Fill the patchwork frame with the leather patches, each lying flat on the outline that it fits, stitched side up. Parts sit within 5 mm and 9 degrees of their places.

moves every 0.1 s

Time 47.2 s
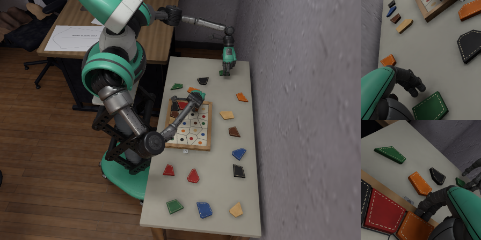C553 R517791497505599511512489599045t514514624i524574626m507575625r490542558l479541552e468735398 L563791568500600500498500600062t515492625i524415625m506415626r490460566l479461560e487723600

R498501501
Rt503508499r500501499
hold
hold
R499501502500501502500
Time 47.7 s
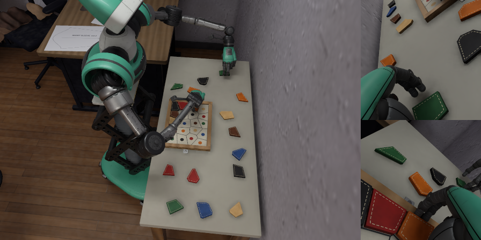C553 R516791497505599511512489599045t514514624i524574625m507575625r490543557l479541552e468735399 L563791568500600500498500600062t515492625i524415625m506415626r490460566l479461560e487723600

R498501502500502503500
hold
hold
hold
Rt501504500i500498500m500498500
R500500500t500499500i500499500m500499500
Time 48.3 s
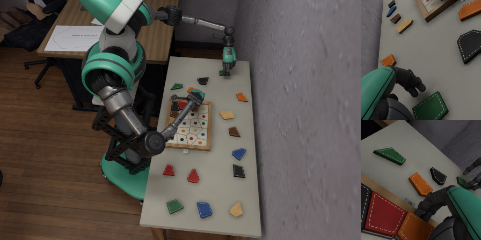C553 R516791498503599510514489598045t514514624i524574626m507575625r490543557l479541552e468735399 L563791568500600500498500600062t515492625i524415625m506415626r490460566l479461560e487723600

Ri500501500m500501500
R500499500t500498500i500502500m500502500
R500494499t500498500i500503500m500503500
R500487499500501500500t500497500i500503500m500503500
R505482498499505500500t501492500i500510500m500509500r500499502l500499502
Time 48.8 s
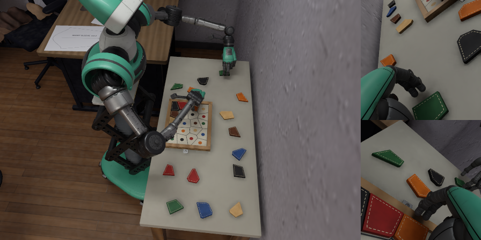C553 R516788498503599510515489598052t514510624i524578626m507579625r490543557l479541552e469735399 L563791568500600500498500600062t515492625i524415625m506415626r490460566l479461560e487723600

R511480497499510501500t501488501i500515500m500514500r500500504l500498503
R520480495499518501500i500514500m500514500r500499504l501498503
R528482493498524501500t500495500l501498503
R538490490498529501500r500500502l501499503
R546499487498531501500r500500502l500500502
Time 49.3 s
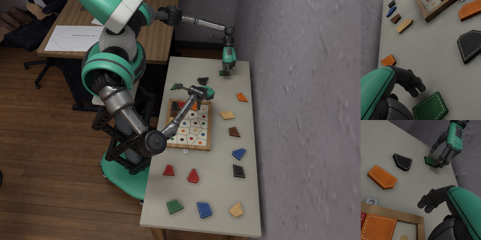C553 R527781495504600506545492589078t515500624i524593626m507594625r490541562l479538557e470733399 L563791568500600500498500600062t515492625i524415625m506415626r490460566l479461560e487723600

R552509485498533502500l500500502e510506515
R554513485498533502500r499500502e513507520
R550514486498533502500l500500502
R543513488498532502500r500500502
R535512490498531502500r500499501
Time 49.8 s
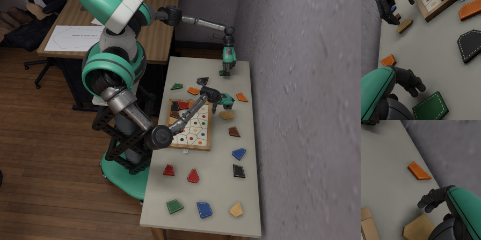C553 R553786487501600501588498547078t515500624i524593626m507594625r490542565l479539560e476737408 L563791568500600500498500600062t515492625i524415625m506415626r490460566l479461560e487723600

R527511493499528501500r500499501
R518510495499522501500r500499501
R510508497499515501500
R505504498
hold
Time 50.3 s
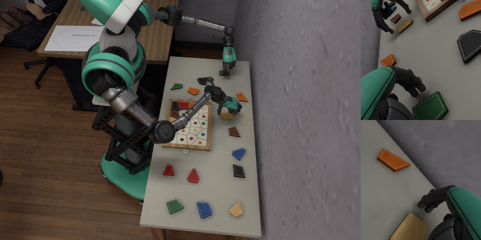C553 R560790485500600500598500521078t515500624i524593626m507594625r490540566l479539560e478740417 L563791568500600500498500600062t515492625i524415625m506415626r490460566l479461560e487723600

hold
R499500500500500500500
hold
R499504500500501500500t500506500i500497500m500495500
R500511500
R499515500i500497500m500495500
R500512500t500505500i500497500m500495500
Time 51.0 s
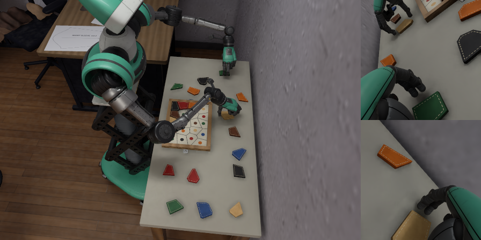C553 R560794485500600500598500520069t515505624i524590626m507589625r490540566l479539560e477741418 L563791568500600500498500600062t515492625i524415625m506415626r490460566l479461560e487723600

R499507500t500505500i500497500m500495500
Rt500505500i500497500m500495500
R499501500t500505500i500497500m500495500
Rt500504500i500497500
Rt500499500i500497500m499500500
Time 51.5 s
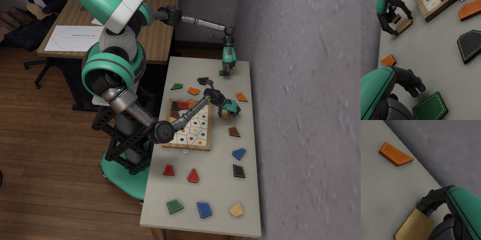C553 R560795485500600500598500520060t515510624i524586626m507585625r490540566l479539560e477741418 L563791568500600500498500600062t515492625i524415625m506415626r490460566l479461560e487723600

Rt500499500i500496500
Rt500503500i500500499m500498500
Rt501509500i500499500m500496500r500500498l500501498
R500499500r500500497l501500497
R500495500i499497500m500495499l501500497
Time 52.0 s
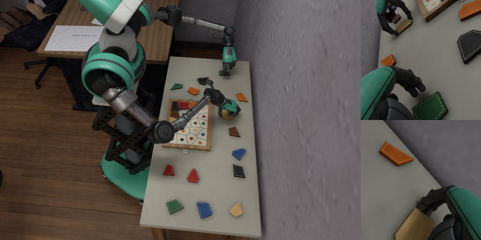C553 R560795485500600500598500520059t515512624i524586626m506586625r490540564l479539558e477741418 L563791568500600500498500600062t515492625i524415625m506415626r490460566l479461560e487723600

R498488500500498500500r500500497l501501497
R495482501500493499500t500506500r500500497l501500497
R489479503500485499500i500497500m500496500l500500498e500490483
R482479504501477499500t499507499r500500497l500500498e498487478
R476479506502471499500e495486475
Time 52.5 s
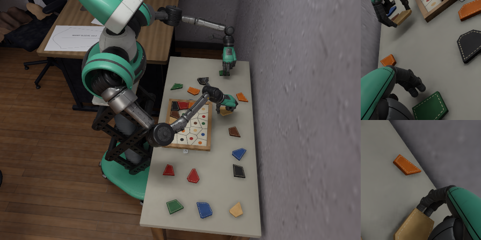C553 R555786487501600501591499542059t515511624i524585625m506585625r490540560l479539554e477738412 L563791568500600500498500600062t515492625i524415625m506415626r490460566l479461560e487723600

R470479508502468498500e494487475
R465484510502467499500r500501499l500501499
R461491511502466499500
R462498511503465500500
R466504509503465500500r500501499l500501499
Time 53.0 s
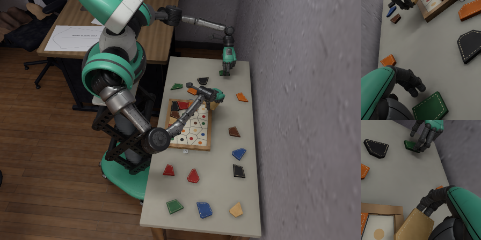C553 R538781492502600505553495584059t515511624i524585625m506585625r490541558l478540553e474733402 L563791568500600500498500600062t515492625i524415625m506415626r490460566l479461560e487723600

R472508508503466500500
R478510506503468500500
R485509505503474500500
R490508503502481501500
R494505502501488501500
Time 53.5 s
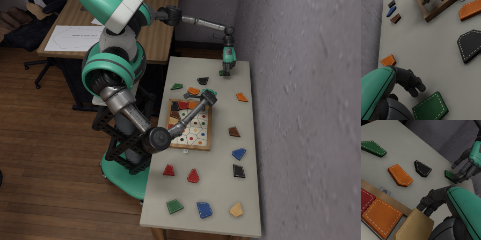C553 R529786494499600509512491599059t515511624i524585625m506585625r490542558l478541552e474733403 L563791568500600500498500600062t515492625i524415625m506415626r490460566l479461560e487723600

hold
hold
hold
R500504498499499498500
R499509496499498497500
R499512496
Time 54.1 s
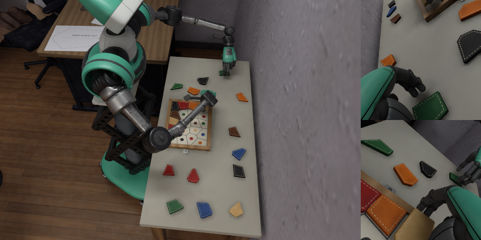C553 R529787494500600508507492599059t515511624i524585625m506585625r490542558l478541552e474734403 L563791568500600500498500600062t515492625i524415625m506415626r490460566l479461560e487723600

R499512498499500499500
R500509500
R500505501
R501502502
R501500503
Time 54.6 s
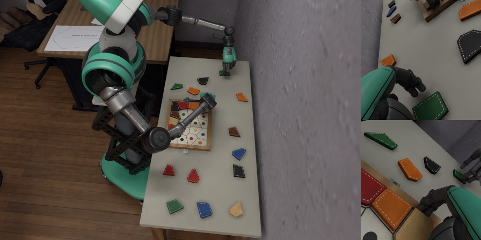C553 R529791493501600508507492599059t515511624i524585625m506585625r490542558l478541552e474735404 L563791568500600500498500600062t515492625i524415625m506415626r490460566l479461560e487723600

hold
hold
hold
Rt500505500i500498500m500497500 L500506500t500498500i500503500m500503500
R500499500t500502500i500499500m500499500 L499511499t500496500i500505500m500505500
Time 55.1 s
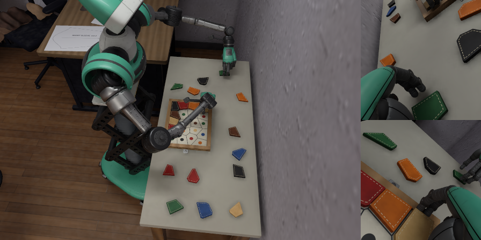C553 R529791494501600508507492599059t514511624i524585625m506585625r490542558l478541552e474735404 L563793568500600500498500600060t515491625i524416625m506416626r490460566l479461560e487723600

Rt500499500i500501500m500501500 L499512499m500505500
R500498500t500499500i500502500 L500508500t500496500i500505500m500505500
R500493500t500498500i500502500m500502500 L500504501t500496500i500505500m500505500
R499487499t500498500i500503500m500503500 L500502500t500496500i500505500m500505500
R498482497500505500500t500495500i500503500m500504500r500500501l500499501 Li500505500m500505500
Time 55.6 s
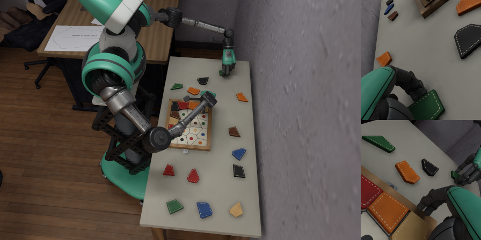C553 R529788494501600508508492599064t514508624i524588625m506588625r490542558l478541552e474734404 L563795568500600500498500600048t515487625i524424626m506424626r490460566l479461560e487725599

R497481494500511500500i500501500m500502500r500498503l501498503 Lt500496500i500505500m500505500
R495480490500520500500r500499506l501498503 Lt500495500i500505500m500505500
R493481485500527500500l501499505 Li500506500m500505500
R490485480499533501500r500500504 Lt500499500i500506500m500506500
R488490476499535501500l500500503 Lt500496499i499502499m500502499
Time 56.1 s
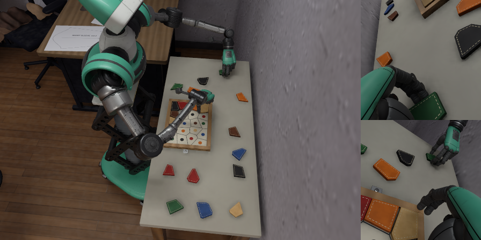C553 R525779486504600506548493588069t514505624i524589625m506589625r490540564l479539558e467731394 L563795568500600500498500600043t515488625i524430626m506430626r490460566l479461560e487725598

R485495472499536501500r500500502l500500502 Lt500490499i499502499m500503499r500500497l500500498
R484498467500537501500 L499500501t501489499m500501499
R484500462500537501500l500500501e467495480 L499496500i500503500m500503499r500500497l501500497
R484500458499537501500 L499492499500499501500m500504499r500500497
R484500452499536501500 L496485493500496500500t500494499m500504499r500500497l501499498
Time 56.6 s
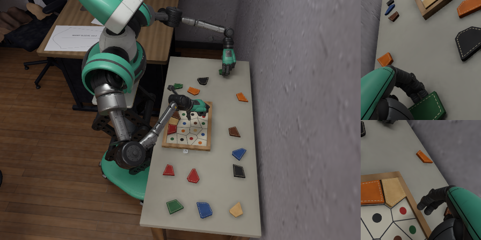C553 R518778468505600502590494543069t514505624i524589625m506589625r490541566l479539559e451729384 L563793568499600500497500600042t515485624i524429626m506429626r490460562l479461556e487724599

R483500448499536501500 L490481485501491500500l500500498
R483501443499537502500 L480479474502485500500r500499498l500499498
R483501440500537502500 L473479464502479501500
R485501439500537502500 L466479454502475501500
R487501440499537501500 L463479448502473501500t501492500l500500499
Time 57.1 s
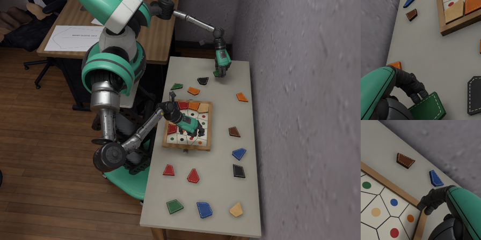C553 R509778440504600500598496482069t514505624i524589625m506589625r490541566l479539559e436718375 L551784552499600504466495594042t515486624i524429626m506429625r490459560l479460554e476719611

R487501443499537502500 L461482445502473501500t501491500r499499499e488485513
R486502446500536502500 L461485445501472502500i499504499m500504499r499499498e495493505
R480507452500537502500 L461491445501472502500t501491499l500499499
R473513458500537502500 L461496446501472503500
R470516465500537502500 L462499447501472503500
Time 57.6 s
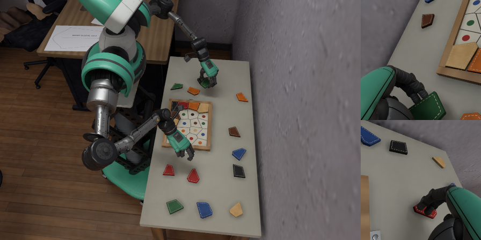C553 R500781416502600499569498428069t514505624i524589625m506589625r490541566l479539559e430708371 L532779525493600506427491568042t515485625i524429626m507429626r490458558l478459553e474719612

R473515469500537501500 L464500448501472502500
R476515474501537501500 L464504448501472502500
R477514479501537502500 L464507447501471503500
R480513484501535502500 L464511448501471503500e518542441
R483512488500531501500e505513503 L465512449501472503500
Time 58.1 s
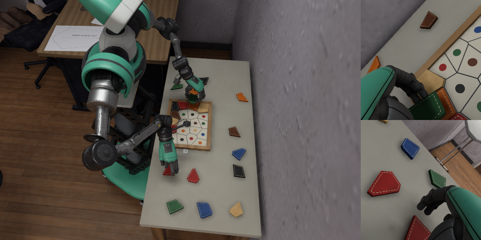C553 R488788405501600500515500401069t514505624i524589625m506589625r490541566l479539559e429710372 L514782499487599503404486526042t515485625i524429626m507429626r490458558l478459553e482738591

R488509492500524501500 L469512456501474503500
R493506495500517501500 L475510465500476503500
R497504498501509501500 L483509477500481502500
R499502500 L490506487500487501500
R500500500500500500500 L495504495500494501500
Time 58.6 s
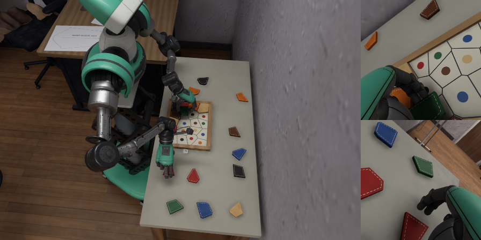C553 R486790404500600501495501400069t514505624i524589625m506589625r490541566l479539559e431713373 L504786485483599499402483494042t515485625i524429626m507429626r490458558l478459553e482750569

Lt501494499i500503499
hold
Lm499503499r500500501l501501501
hold
L501502500502500500500
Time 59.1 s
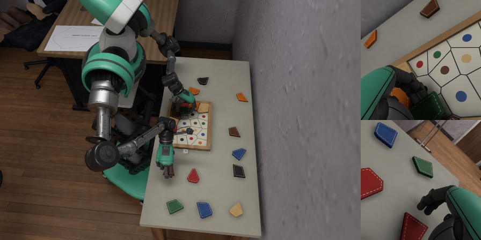C553 R486790403500600500495500400069t514505624i524589625m506589625r490541566l479539559e431713373 L503787485483598499402483494042t515486624i524429625m506429625r490458559l479460554e482750568

L503505500503501500500t500492500m500504499
L504508499504501500500t500491500i500504500
L503509499r500500499l500499499
L501509500t500492499
L500506501t500494499i499503499m500503499
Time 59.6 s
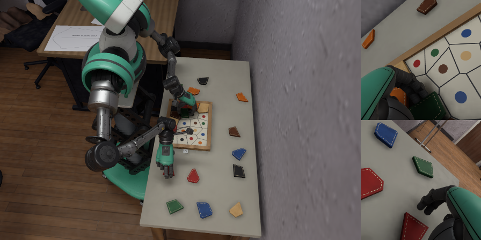C553 R486790403500600500495500400069t514505624i524589625m506589625r490541566l479539559e431713373 L505791485483598503402483494042t515486625i524429626m506429625r490458558l478459553e482750567

L499503501l500501501
L498501501r500500501
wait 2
L499500500
Lt500492499
Lt501491499i500504499m500504499r500500499l501499499
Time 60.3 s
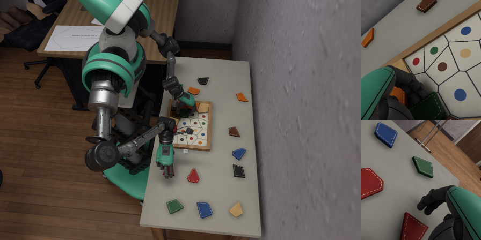C553 R486790403500600500495500400069t514505624i524589625m506589625r490541566l479539559e431713373 L504792485483598503402483494042t515486624i524429625m506429625r490458559l478460554e482751567

R500501500t501503500i500497500m500497500 Lt500493499i500503499m500503499
R499507500t501506500i500495500m500495500 L500499500t500498500i500501500m500501500l500500499
R498512500500501500500i500495500m500495500 L500498500t500501500i500499500m500499500r500500501l500501501
R498513500t500505500i500495500m500495500 Lt500502500i500499500r500500501
R499509500t500505500i500495500m500495500 L500498500t500502500i500498500m500498500l500500501
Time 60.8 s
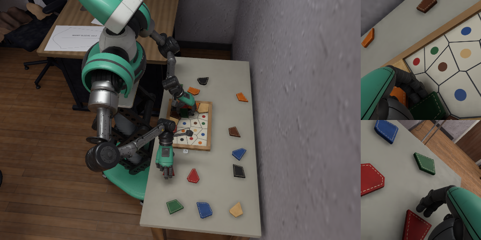C553 R485794403500600500494500400058t515510624i524583625m506584625r490541566l479539559e431715373 L504791485483598503402483494045t515487624i524428625m506428626r490458559l478460554e482751567

Ri500495500m500495500 L500493500t500503500i500497500m500497500
Rt500504500i500495500m500495500 L500487502t500505500i500492500m500493500r500500501l500500501
Rt500504500i500495500m500495500 L502483509500500499500t500509500i500487500m500486500r500500502l500500502
Rt500504500i500495500m500495500 L505481519t500509500i500487500m500486500r500500503e505491517
Rt500499500i500501500m500495500 L510480533500500498500t500504500i500491500r500500503e503487532
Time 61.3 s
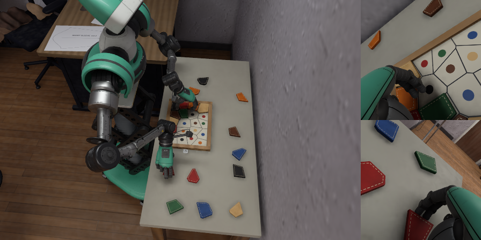C553 R485795403500600500494500400049t515514624i524578625m506578625r490541566l479539559e431716374 L504786487484599503402484494062t515494624i524417625m506417626r490458561l478460555e483749570

Rt500503500i500499500m500499500 L514480546499500497500l501500502e498483545
Rt500508499i500497499m500498499r500500498l500500498 L516486557500500497500r500500502e489480557
Rr500500497l501500497 L517491563500500497500t500499500r500500502e482474562
Rt501508499i499496499m500496499 L518495565500500497500l500500501e476467564
Ri499496500r500500497l501501497 L518498565500500497500r500501501l500500501e471460562
